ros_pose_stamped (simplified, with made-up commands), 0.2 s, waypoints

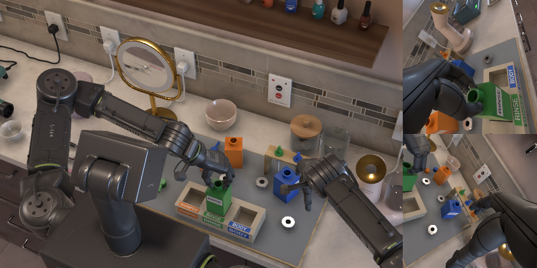R 420 -219 1134, 0 0 -100, 87 50 0, 81, tips 13 -11 103, 20 89 104, 5 90 105, -8 33 56, -18 33 51. L 423 5 1022, 0 0 -100, -52 85 0, 19, tips 13 -22 104, 19 -54 105, 5 -53 105, -8 -35 47, -18 -35 43. Base. Camera -331 -415 2192, 57 34 -75, 46 -89 -6
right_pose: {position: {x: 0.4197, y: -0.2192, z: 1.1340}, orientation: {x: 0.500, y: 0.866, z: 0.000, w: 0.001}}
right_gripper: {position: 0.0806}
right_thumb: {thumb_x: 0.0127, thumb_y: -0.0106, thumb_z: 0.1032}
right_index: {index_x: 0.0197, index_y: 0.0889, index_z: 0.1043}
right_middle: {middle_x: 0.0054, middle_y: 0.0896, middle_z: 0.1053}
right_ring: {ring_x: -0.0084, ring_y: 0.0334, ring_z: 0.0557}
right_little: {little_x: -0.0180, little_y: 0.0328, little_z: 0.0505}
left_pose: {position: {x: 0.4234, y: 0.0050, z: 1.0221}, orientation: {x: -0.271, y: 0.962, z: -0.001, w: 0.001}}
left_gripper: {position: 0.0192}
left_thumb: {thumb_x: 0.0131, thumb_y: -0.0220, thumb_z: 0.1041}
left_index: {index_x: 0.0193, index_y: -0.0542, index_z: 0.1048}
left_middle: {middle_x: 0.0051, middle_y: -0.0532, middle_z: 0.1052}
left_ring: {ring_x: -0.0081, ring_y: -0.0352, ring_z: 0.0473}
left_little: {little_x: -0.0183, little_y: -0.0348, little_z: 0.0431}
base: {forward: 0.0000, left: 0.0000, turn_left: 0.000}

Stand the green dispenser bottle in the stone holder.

right_thumb: {thumb_x: 0.0125, thumb_y: -0.0103, thumb_z: 0.1033}
right_index: {index_x: 0.0198, index_y: 0.0890, index_z: 0.1043}
right_middle: {middle_x: 0.0055, middle_y: 0.0896, middle_z: 0.1053}
right_ring: {ring_x: -0.0085, ring_y: 0.0338, ring_z: 0.0559}
right_little: {little_x: -0.0178, little_y: 0.0329, little_z: 0.0505}
left_pose: {position: {x: 0.4230, y: 0.0061, z: 1.0206}, orientation: {x: -0.267, y: 0.963, z: -0.004, w: 0.022}}
left_gripper: {position: 0.0043}
left_thumb: {thumb_x: 0.0139, thumb_y: -0.0358, thumb_z: 0.1001}
left_index: {index_x: 0.0185, index_y: -0.0485, index_z: 0.1030}
left_middle: {middle_x: 0.0046, middle_y: -0.0448, middle_z: 0.1015}
left_ring: {ring_x: -0.0081, ring_y: -0.0353, ring_z: 0.0470}
left_little: {little_x: -0.0179, little_y: -0.0340, little_z: 0.0438}
base: {forward: 0.0001, left: -0.0001, turn_left: 0.000}
